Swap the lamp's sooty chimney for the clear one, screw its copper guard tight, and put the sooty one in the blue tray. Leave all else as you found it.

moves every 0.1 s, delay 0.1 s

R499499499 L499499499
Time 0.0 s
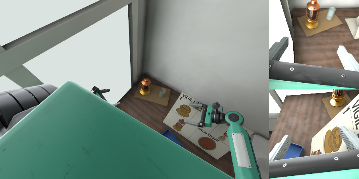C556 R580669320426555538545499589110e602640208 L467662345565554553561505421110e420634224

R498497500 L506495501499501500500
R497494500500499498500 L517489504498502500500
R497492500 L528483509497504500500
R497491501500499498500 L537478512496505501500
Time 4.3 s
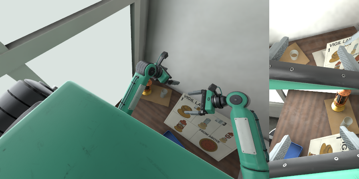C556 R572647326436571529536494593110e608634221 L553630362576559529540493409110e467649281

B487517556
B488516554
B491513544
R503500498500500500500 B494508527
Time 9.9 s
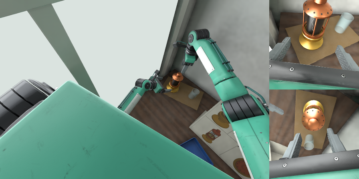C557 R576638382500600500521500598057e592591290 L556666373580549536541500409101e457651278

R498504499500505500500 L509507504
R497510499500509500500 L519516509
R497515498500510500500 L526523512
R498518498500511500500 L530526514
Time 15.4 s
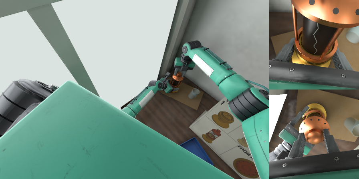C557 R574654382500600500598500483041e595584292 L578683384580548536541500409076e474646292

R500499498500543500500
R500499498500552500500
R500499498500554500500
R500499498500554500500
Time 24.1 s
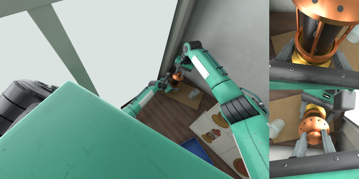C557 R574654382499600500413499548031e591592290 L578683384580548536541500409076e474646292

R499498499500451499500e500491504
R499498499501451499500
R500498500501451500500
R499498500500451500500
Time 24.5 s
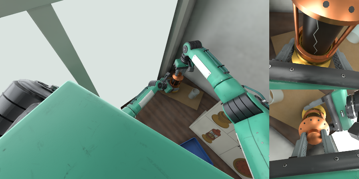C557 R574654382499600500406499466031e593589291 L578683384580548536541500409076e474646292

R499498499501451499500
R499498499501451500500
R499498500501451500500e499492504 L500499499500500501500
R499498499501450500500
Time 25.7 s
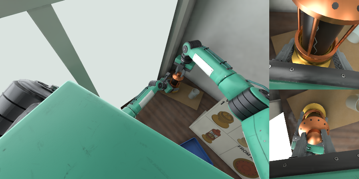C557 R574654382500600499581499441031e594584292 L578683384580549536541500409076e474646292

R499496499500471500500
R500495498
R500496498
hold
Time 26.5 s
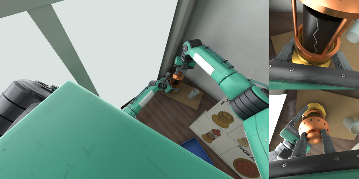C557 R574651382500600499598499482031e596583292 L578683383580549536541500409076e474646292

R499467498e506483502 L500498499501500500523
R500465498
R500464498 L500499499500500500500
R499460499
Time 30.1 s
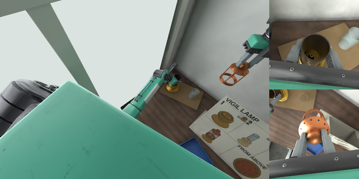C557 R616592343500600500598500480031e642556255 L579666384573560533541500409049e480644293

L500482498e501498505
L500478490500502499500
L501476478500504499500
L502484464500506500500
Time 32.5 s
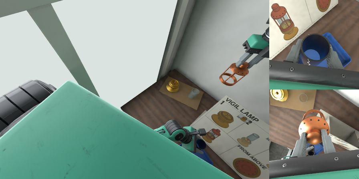C556 R617592344500600500598500480031e642556256 L588668271576560475469500405049e458650254

L499512474500505500500
L499506486
hold
hold
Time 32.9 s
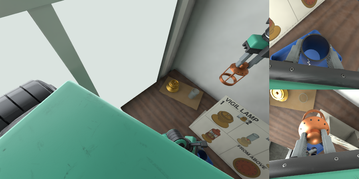C556 R617593344500600500598500480031e642556256 L588673262575559471464500407049e457650252

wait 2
L498498500
hold
L498499500
hold
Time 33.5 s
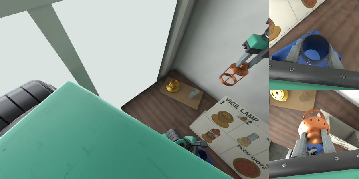C556 R617593344500600500598500480031e642556256 L588672262575559471464500407049e457650252

hold
L498508500
L498517500
L499520500
L499519500
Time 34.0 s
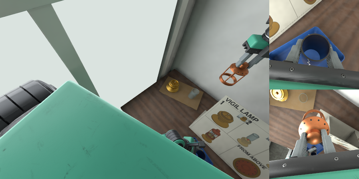C556 R617593344500600500598500480031e642556256 L588677262575559471464500407049e456650253

L498514500
L498508500
L498504500
L499503500500500500522
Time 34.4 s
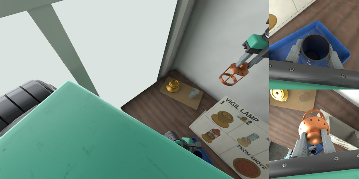C556 R617593344500600500598500480031e642556256 L588683262575559471464500407049e456650254

hold
hold
hold
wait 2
L491489502
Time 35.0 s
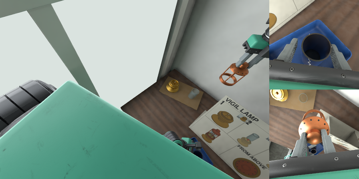C556 R617593344500600500598500480031e642556256 L588684262575559471464500407071e456650254

L482478506
L474469509e481502504
L471465513
L475466521500498500500
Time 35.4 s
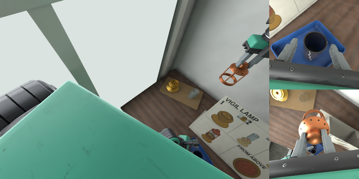C556 R617593344500600500598500480031e642556256 L581676265575559471464500407071e450650254

L483471531500496499500
L496482542499493499500
L506491549499491499503e513502519
L510496551500491500500e517502521
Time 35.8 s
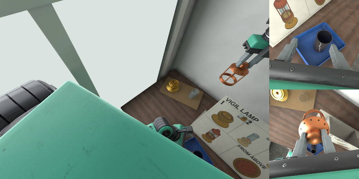C556 R617592344500600500598500480031e642556256 L574664278577559476470500405071e447651257

L510497552501491500500e518502520
L510496552500490499500e519501519
L509496551500490499500e519500519
L509496551501490499500e520499519
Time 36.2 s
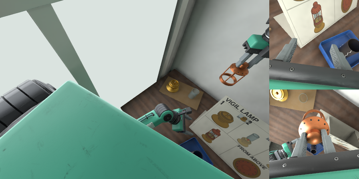C556 R617593343500600500598500480031e642556256 L579663301580558487484500401074e454652266

L510496552501490499500e520498520
L510496552500490499500e521498521
L509496551500490499503e521497521
L508496551500490499500e521495522
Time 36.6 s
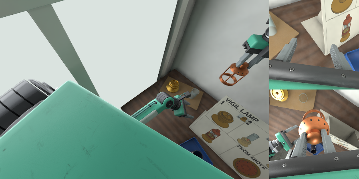C556 R617593343500600500598500480031e642556256 L584661324582557499499500400074e462651274

L508496551501490499500e522494522
L508496550501490500500e521493523
L508496546500491500500
L506497536500493499500
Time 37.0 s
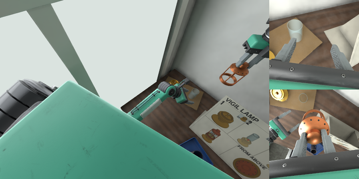C556 R617593343500600500598500480031e642556255 L588660347582556511513500401077e471649284

L503498524501495499500
L500498511501497500500
L499498503
hold
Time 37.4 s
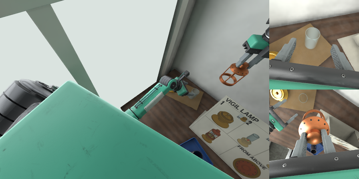C557 R616593343500600500598500480031e642556255 L590659358581556517521500402077e476647288

hold
L507508502
L516518504
L522523505e515493514
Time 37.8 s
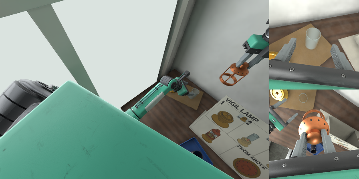C556 R617593343500600500598500480031e642556255 L592661359581556518521500402077e477646289

L526526506e514491522
L525525506e514489525
L522522505500500500492e517488520
L518517504e518488513
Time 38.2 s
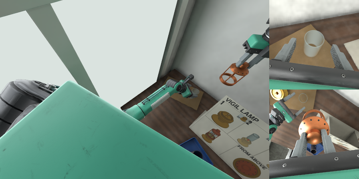C557 R616593343500600500598500480031e642556255 L603672362581556517521500402077e483642296

L514511503e516490509
L506505501e509494506
L500501500e503497503
Le502498503
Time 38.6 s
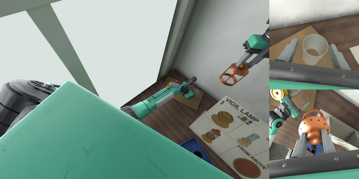C557 R616593343500600500598500480031e641556255 L610678363581556517521500402069e488639300

L499498500500499500476
hold
L499499499
L498499499
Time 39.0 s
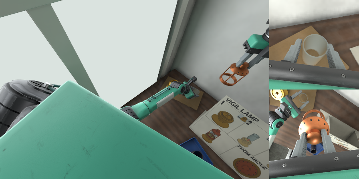C557 R616592343500600500598500480031e642556255 L610678363581556518522500402049e489639300

hold
hold
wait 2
L499485500e499498506
L499470500e497498508
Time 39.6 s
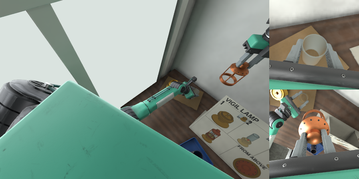C557 R616592343500600500598500480031e642556255 L610677363581556518522500402049e489639300

L499456500e499498506
L496451501
L486455508500498499500
L473465516500496499500
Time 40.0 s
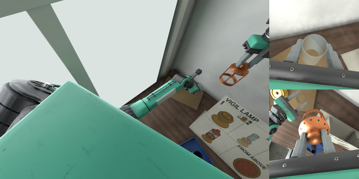C557 R616593343500600500598500480031e642556255 L609659364581556519522500403049e488639301

L462481523500494500500e481506505
L455495527500492500500e478508502
L453502528500492499500e480508497
L455502527500492500500e483507496
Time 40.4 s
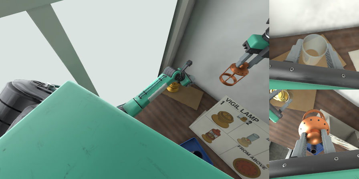C557 R616593343500600500598500480031e642556255 L592653375578556527532500405049e480642301

L464501522500493500500e494505491
L473501516500495500500e500503491
L485500508501497500500e501500496
hold
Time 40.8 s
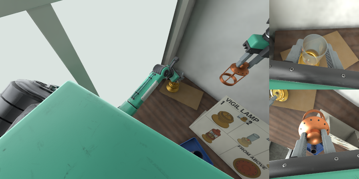C557 R616592343500600500598500480031e642556255 L577653384576556533541500409049e475645297

L499499500
hold
L499500499
L499508499
L498516499
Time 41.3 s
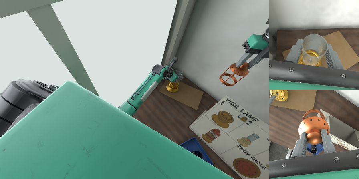C557 R616593343500600500598500480031e642556255 L577654384576556534541500409049e475645296

L498517499
L498514499
L499511499
L499508499
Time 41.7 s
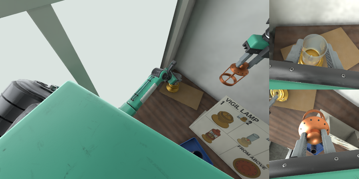C557 R616593343500600500598500480031e642556255 L577661384576556534541500409049e474646295

L499506499
L498504499
L498502499
hold
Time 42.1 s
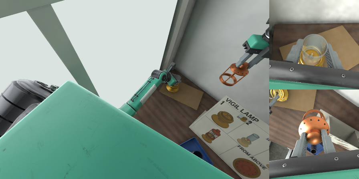C557 R616593343500600500598500480031e642556255 L577664384576555534541501409049e474646295

hold
L499499500500500500500
hold
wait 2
L499499499500500500540
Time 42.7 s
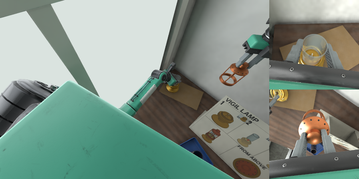C557 R616593343500600500598500480031e642556255 L577664384576556534541501409049e474646295

L499499499500500500540
L499499499500500500540
L499499499500500499521
R498498500
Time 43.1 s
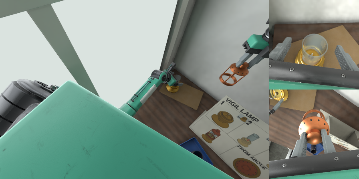C557 R616593343500600500598500480031e642556255 L577664384576556534541501409100e474646295

R491498506 L498510500
R481498515 L499523500501500498500
R471499525 L499531500501500496500
R464499531 L498532501501499496500
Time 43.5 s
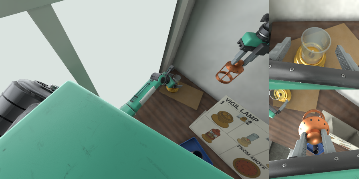C556 R611593348500600500598500480031e639556259 L577671384577553535541500409100e473646295

R461498533 L498528500502499497500
R461498533500499500500 L499522499502500497500
R462498533e465494537 L499513499
R462498533e463493535 L499504500500500499460
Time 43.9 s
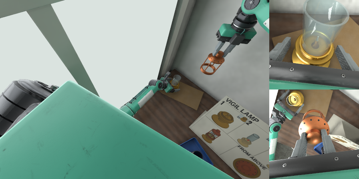C557 R593593365500600499598500481031e624554278 L578684384580549536541500409100e471647295

R462498533501499499500e460493534 L499499499500500500460
R462499533e457495532 L499499499500500500460
R468506528e461499526 L499498499500500500490
R476515520 L499498499500500500490
